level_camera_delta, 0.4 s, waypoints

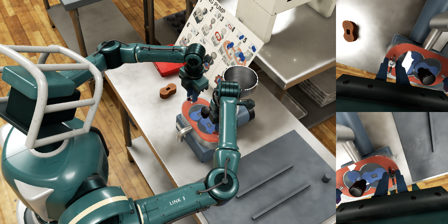R 185 1002 704, 0 100 1, 37 1 -93, 19. L 95 1003 861, 1 100 0, 61 -1 -79, 19. Base. Camera 1172, 0 79 62, 100 0 0

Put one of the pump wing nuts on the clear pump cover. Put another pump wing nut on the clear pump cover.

R500501499500500500515 L500501500500500500515 B500500500
